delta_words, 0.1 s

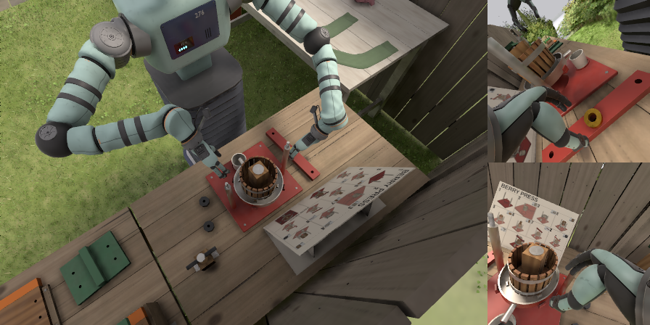R -105 734 353, 36 92 16, 40 0 -92, 52, tips 13 7 104, 18 71 105, 3 72 105. L 163 900 479, -8 99 11, 78 0 62, 58, tips 12 -4 105, 18 -75 105, 3 -75 105. Base. Camera 966, -5 90 43, 100 5 0

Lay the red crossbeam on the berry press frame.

R left 37 down 34 near 10 tipnear 3 cw 4 tipleft 7t500500500i500500500m500500500 L right 0 close 1t500500500i500500500m500500500 B500500500
